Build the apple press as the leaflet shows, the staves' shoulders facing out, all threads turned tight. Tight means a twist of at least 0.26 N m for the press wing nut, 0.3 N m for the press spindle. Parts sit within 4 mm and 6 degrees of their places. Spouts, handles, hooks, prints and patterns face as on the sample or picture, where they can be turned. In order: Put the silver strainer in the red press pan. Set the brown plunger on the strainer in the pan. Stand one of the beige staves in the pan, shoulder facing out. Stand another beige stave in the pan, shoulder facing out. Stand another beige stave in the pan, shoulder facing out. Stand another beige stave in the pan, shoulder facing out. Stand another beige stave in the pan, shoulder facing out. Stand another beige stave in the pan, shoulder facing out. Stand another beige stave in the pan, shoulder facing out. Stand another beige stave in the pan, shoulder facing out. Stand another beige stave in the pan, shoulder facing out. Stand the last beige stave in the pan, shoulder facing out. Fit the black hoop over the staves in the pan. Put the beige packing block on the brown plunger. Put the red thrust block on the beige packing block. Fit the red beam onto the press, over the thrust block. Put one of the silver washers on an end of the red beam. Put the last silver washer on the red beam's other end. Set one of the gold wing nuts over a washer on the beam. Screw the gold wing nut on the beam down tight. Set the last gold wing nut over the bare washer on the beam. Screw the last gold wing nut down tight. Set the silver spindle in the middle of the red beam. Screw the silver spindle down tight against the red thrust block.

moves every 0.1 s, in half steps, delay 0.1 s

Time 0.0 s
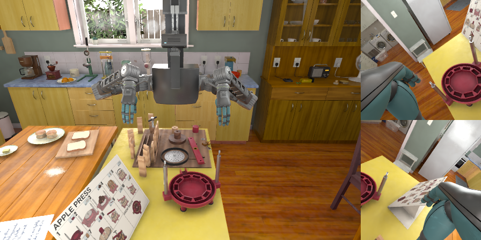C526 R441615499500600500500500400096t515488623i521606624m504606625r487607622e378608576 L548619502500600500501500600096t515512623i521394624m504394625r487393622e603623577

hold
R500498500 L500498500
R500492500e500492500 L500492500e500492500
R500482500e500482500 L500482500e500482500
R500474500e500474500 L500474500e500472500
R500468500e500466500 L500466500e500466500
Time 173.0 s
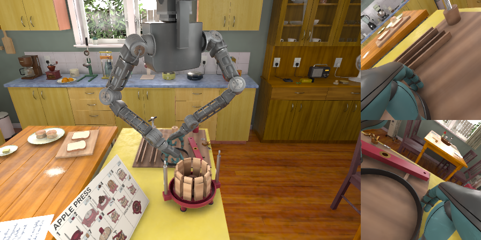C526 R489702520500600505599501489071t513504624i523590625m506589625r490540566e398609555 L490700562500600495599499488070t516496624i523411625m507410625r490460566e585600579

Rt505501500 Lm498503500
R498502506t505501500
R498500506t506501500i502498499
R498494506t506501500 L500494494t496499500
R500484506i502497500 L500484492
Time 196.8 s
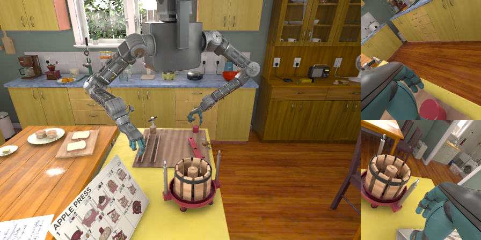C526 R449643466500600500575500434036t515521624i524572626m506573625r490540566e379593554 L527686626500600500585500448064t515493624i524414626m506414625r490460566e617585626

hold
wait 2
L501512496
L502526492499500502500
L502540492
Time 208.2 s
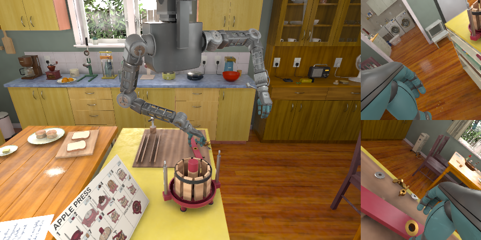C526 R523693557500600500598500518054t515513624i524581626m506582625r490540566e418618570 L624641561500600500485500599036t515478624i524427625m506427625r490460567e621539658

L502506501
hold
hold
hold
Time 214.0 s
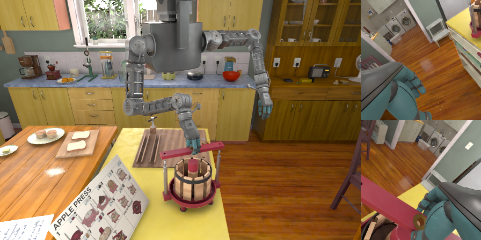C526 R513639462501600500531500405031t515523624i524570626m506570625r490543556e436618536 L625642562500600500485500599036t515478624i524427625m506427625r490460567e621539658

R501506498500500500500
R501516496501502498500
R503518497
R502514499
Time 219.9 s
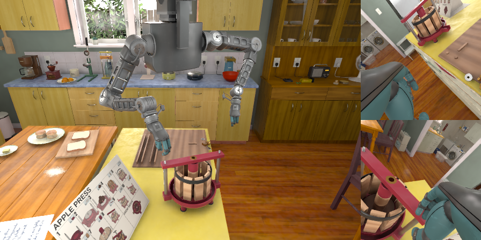C526 R476642464500600500558500419025t516529623i524569625m506569624r490540564e397607545 L581668580500600500520500598029t515484608i516423608m506457574r490460566e623553653

R394506506500476500500i500501500 L407556539502522501500t501500500m500500501e493562473
R417506504500480500500 L405558538500522500500
R443504504500486500500 L404560540500524500500
R468502503500492500500 L407556539500524500500
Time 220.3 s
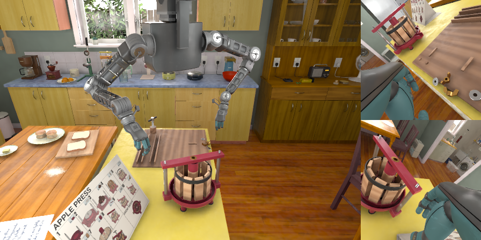C526 R453643465500600500573500431035t515522624i524572626m506572625r490540566e380593552 L560681588500600500536500593026t516482607i516425607m506457574r490460566e621567648

R487502502 L414552535500520500500
L433542528500516500500
L454526520500510500500
L478512510500506500500
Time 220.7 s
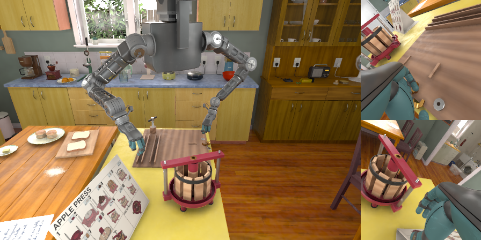C526 R449643466500600500575500434036t515522624i524572626m506572625r490540566e378591553 L542692595500600500549500587026t516482607i516425607m506457575r490460566e615581644

L493506504
hold
hold
hold
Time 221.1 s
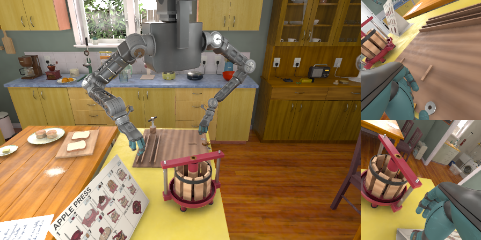C526 R449643466500600500575500434036t515522624i524572626m506572625r490540566e378591553 L539694597500600500552500586026t516482607i516425607m506457575r490460566e614583643

L501506498
L499514496e498508487
L500526494
L502536494502502501500
L501542498
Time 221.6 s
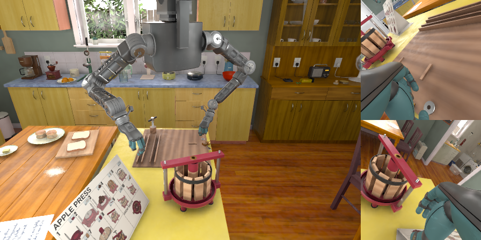C526 R449643466500600500575500434036t515522624i524572626m506572625r490540566e378591553 L539697596500600500552500586026t516482607i516425607m506457575r490460566e613585641

L501538498
L500526500
L500514500
hold
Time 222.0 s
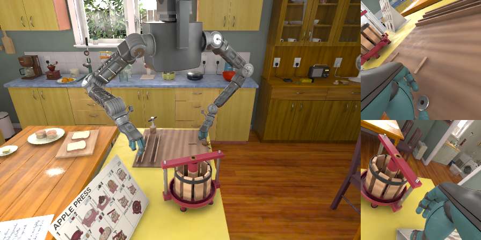C526 R449643466500600500575500434036t515522624i524572626m506572625r490540566e378591553 L539704596499600501552500585026t516482607i516425607m506457575r490460566e610590640

hold
hold
L502504501
L501508502
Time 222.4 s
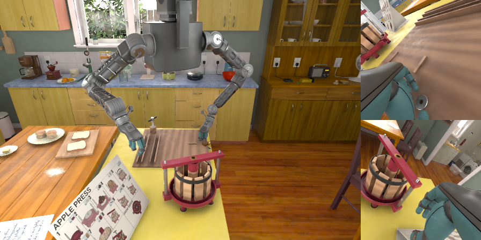C526 R449643466500600500575500434036t515522624i524572626m506572625r490540566e378591553 L539705596500600501552499585026t516482607i516425607m506457575r490460566e610590640

L499508502
L499508502
hold
Li500499501
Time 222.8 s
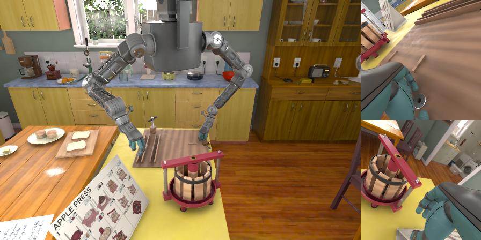C526 R449643466500600500575500434036t515522624i524572626m506572625r490540566e378591553 L539706596499600501552500585026t516482607i516425607m506457575r490460566e609591640

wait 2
Lt500495500i500504501
hold
Li500505501
Li500505501
hold
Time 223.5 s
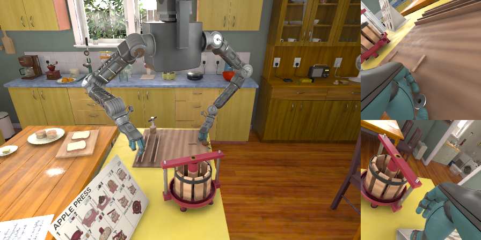C526 R449643466500600500575500434036t515522624i524572626m506572625r490540566e378591553 L539706596499600501552500585019t516477607i517429607m506457575r490460566e609591640

Lt501498500i501505501
Lt501497500i501505501
Lt501497500
Lt500497499i500505500
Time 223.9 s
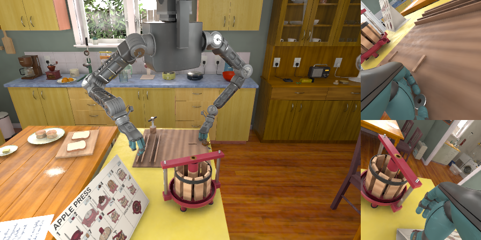C526 R449643466500600500575500434036t515522624i524572626m506572625r490540566e378591553 L539706596499600501552500585014t517474607i518435607m506457575r490460566e609591640

Lt500497499i500505500
Lt500501500i499500500
Lt500498499i500502499m500500498r500500499
Lt500497499i500503499m500500497r500500497
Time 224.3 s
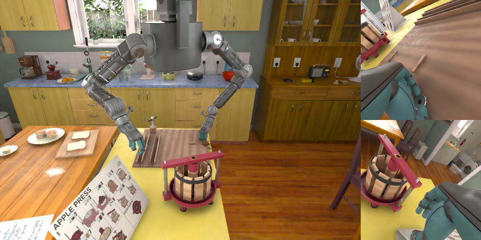C526 R449643466500600500575500434036t515522624i524572626m506572625r490540566e378591553 L539706596499600501552500585012t517474607i518436607m506457575r490460566e609591640

Lt500496499m500500497
L502498501m500500497r500500497
L502492501i501504499m500500497r500500497
L500484500i501505498m500500497
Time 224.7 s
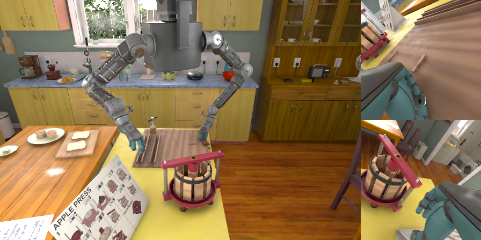C526 R449643466500600500575500434036t515522624i524572626m506572625r490540566e378591553 L539706596499600501552500585011t517472607i518436608m506457570r490460562e609591640

L500480500m500500497r500500497
L498484499
L500492500m500500497r500499498
hold
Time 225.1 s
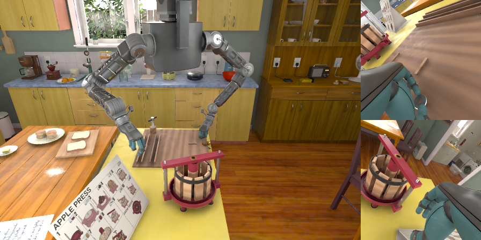C526 R449643466500600500575500434036t515522624i524572626m506572625r490540566e378591553 L539703596500600501552499585011t517472607i518436608m506457567r490460559e611589641

hold
Lm500499499r500499499
L501496496
L502488488500498500500
L501476469
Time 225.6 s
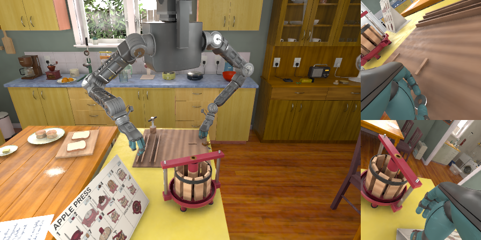C526 R449643466500600500575500434036t515522624i524572626m506572625r490540566e378591553 L539702596500600501552499585011t517472607i518436608m506456565r490458557e611589641

L501464446500496500500
L504452424500494500500e523486457
L507446406500494500500e525484445
L506444395500494500500e520486439
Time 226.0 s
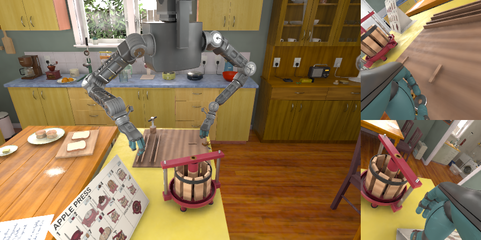C526 R449643466500600500575500434036t515522624i524572626m506572625r490540566e378591553 L540695585500600501550499587011t517472607i518436608m506456564r490458557e614586635

L506446395500494500500e516486438
L506446397500494500500e515486438
L506444395500494500500e511484434
L504446395500494500500e508482431
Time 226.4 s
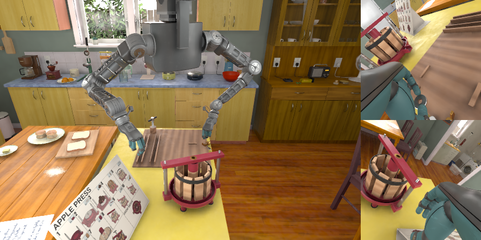C526 R449643466500600500575500434036t515522624i524572626m506572625r490540566e378591553 L541683563500600501546499589011t517472607i518436608m506456564r490458557e618583622

L506446397498492499500e506480431
L506446397498492499500
L506446395500494500500
L506446395500494500500
